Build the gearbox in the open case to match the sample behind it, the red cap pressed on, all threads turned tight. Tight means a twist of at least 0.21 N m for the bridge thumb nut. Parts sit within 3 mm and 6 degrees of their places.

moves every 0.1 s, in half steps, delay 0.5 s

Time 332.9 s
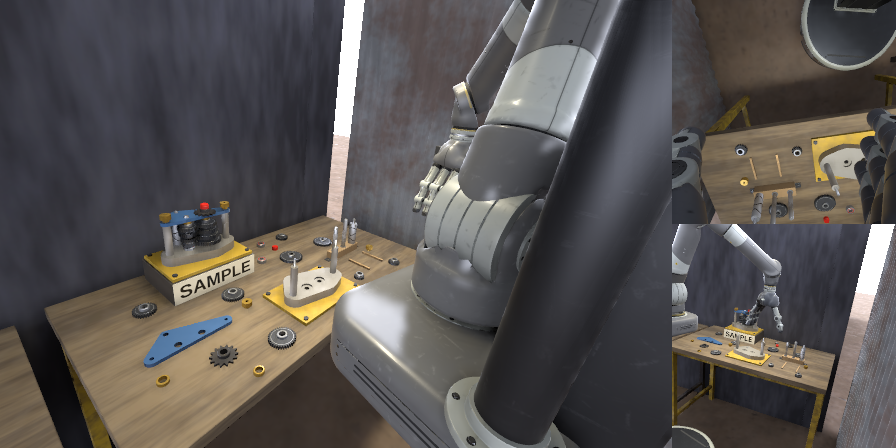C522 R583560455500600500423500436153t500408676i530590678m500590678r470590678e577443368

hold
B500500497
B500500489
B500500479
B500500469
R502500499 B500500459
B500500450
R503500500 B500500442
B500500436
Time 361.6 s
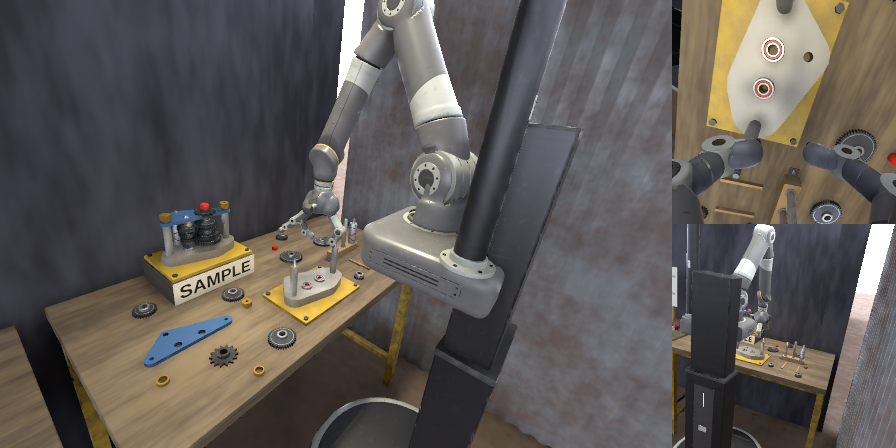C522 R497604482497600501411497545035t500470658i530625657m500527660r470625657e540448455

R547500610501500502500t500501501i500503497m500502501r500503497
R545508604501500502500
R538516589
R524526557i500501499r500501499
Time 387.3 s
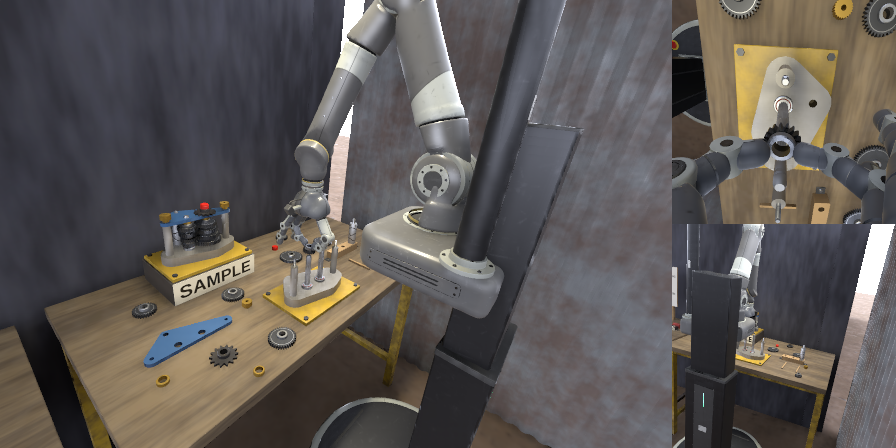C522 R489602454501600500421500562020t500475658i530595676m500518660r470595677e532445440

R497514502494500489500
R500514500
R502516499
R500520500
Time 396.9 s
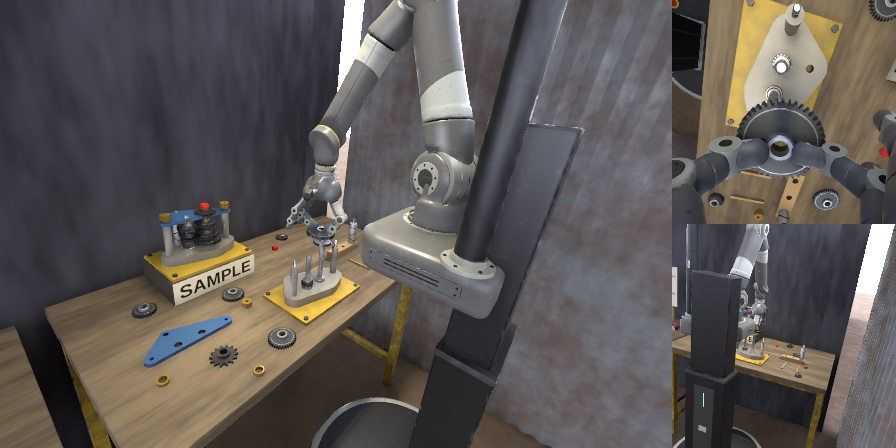C522 R498594467500600501411499546020t500474658i530595676m500517660r470595676e544441440

R498500501498500497500
R497504502496500495500
R497508502495500494500
R498512501495500494500e489512529
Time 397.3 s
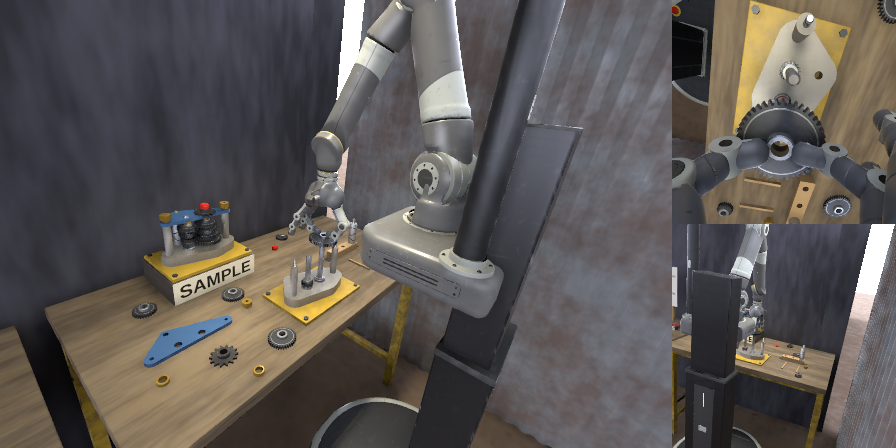C522 R499597466500600501412499547020t500474658i530595676m500517660r470595676e543442441

R500514500e491510524
R501514502e491508514
R502522499e482512516
R499534498e474518522
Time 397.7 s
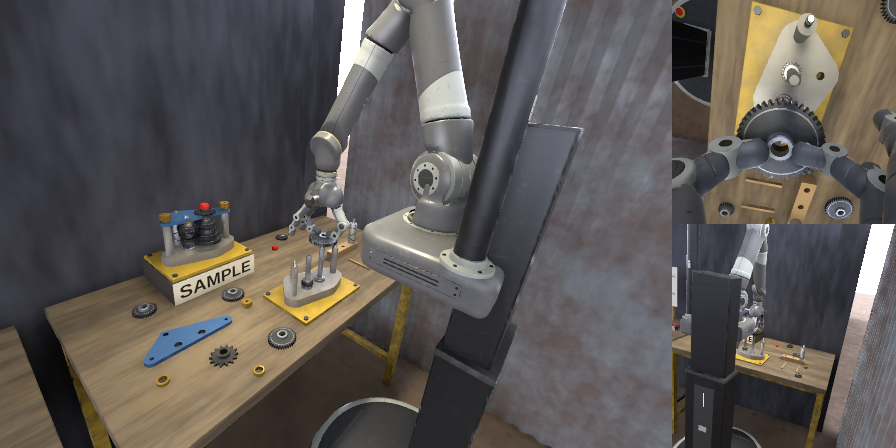C522 R498598466502600499412502547020t500474658i530595676m500517660r470595676e540443444

R500548500m500475485e463528531
R500560500e451536535
R500564500e444540533
R500564500e441544525
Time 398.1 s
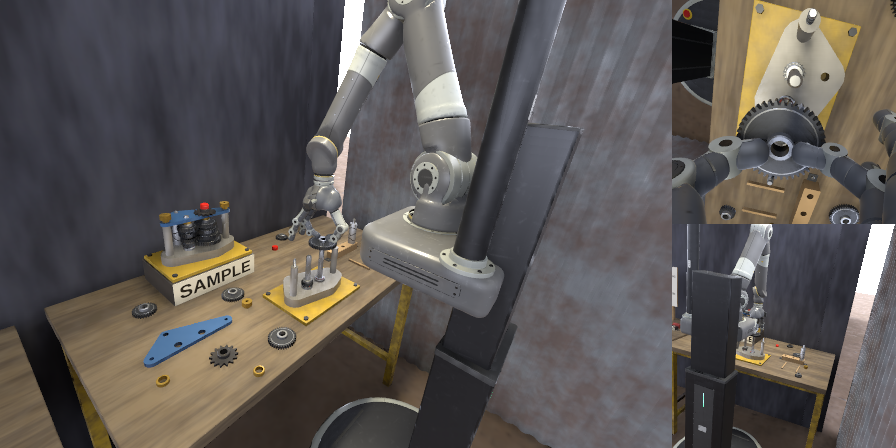C522 R498602466504600497412505547020t500474658i530595676m500517660r470595676e537446450

R500562500e442544519
R502556499e447542516
R502540499e460534508
R500524500e474522502
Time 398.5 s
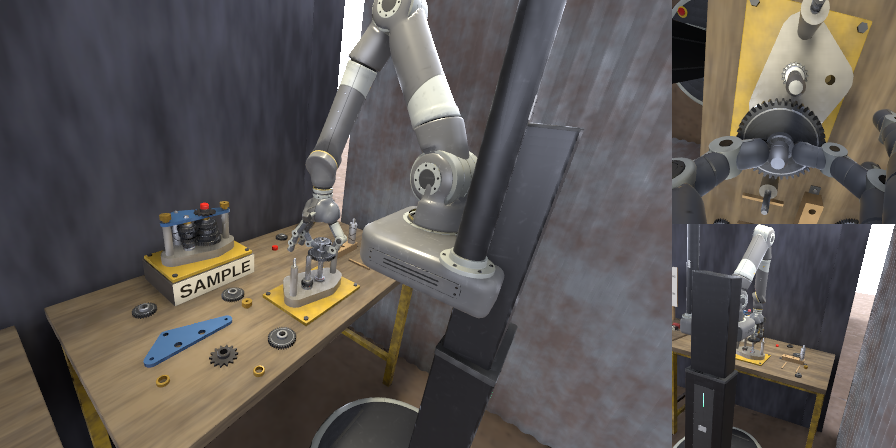C522 R498614466505600497412506547020t500475658i530595676m500517660r470595676e527454458

R500510500e488510501
Re497502500
hold
hold
